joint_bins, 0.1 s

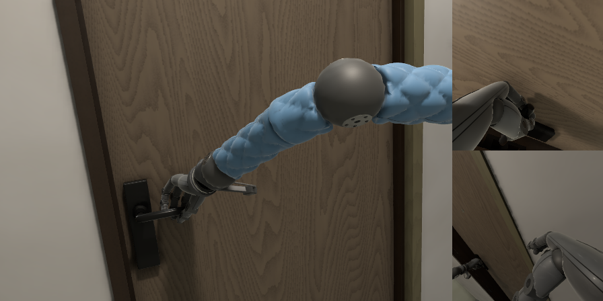R joints 86 13 -42 136 -115 88 -63, 287 85 1341, -22 81 -54, 96 27 2, 96, tips 17 -13 122, 29 106 124, 6 107 125, -18 107 121. L joints 56 113 -88 85 -124 -1 -152, 317 815 1036, 22 43 -87, -93 -18 -33, 0, tips 17 -41 122, 24 -52 125, 6 -53 124, -14 -68 121. Torso joints 418. Camera -578 809 1406, 96 -12 -25, -15 -98 -11

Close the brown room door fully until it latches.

128 128 128 128 128 128 128 255 128 128 128 128 128 128 128 128 128 128 128 128 152 136 114 137 121 138 124 0 128 128 128 128 128 128 128 128 128 128 128 128 128
